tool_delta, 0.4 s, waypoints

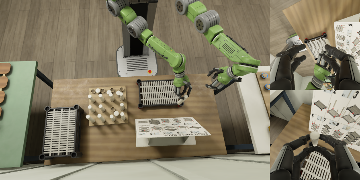R 332 1051 338, 30 76 -58, -88 0 -47, 19, tips 18 -18 146, 18 17 147, -18 5 143, -18 -6 143. L 468 939 391, -26 96 8, -31 0 -95, 52, tips 18 34 147, 18 -34 146, -18 -34 146, -18 34 146. Base. Camera 1266, 2 94 33, 100 -2 0

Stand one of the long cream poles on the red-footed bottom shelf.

R493474518503501498485t500519492i500473488m500486493r500514493 L500500500500500500501t500500500i500500500m500500500r500500500 B500500500
